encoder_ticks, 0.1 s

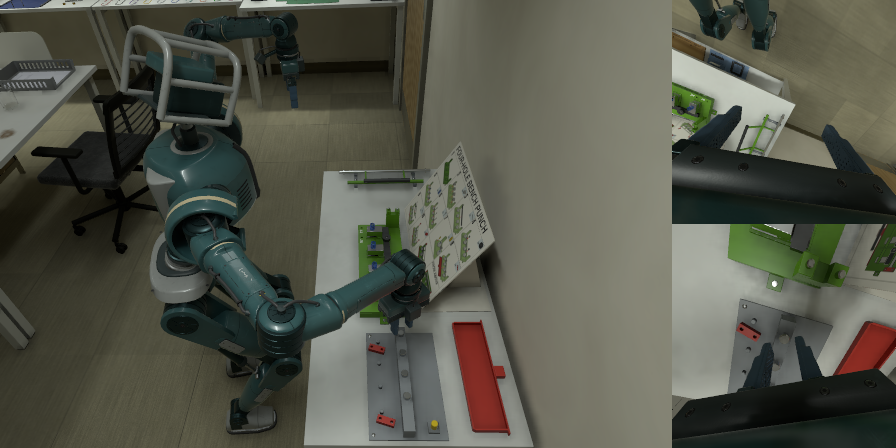R joints 91 68 -98 96 -90 83 -80, 457 -386 80, 0 0 -100, 95 30 0, 31. L joints 3 123 27 115 133 -99 36, 304 321 356, 0 0 -100, 0 100 0, 110. Torso joints 331. Base. Camera 217 -1004 1007, 11 73 -67, 98 -19 -4
3081,2821,935,3137,1022,2990,1141,31,2085,3453,2354,3360,3567,926,2459,110,331,0,0,2048

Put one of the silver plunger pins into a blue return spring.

3059,2811,926,3134,1005,2968,1143,31,2086,3453,2354,3361,3567,926,2459,110,331,0,0,2048
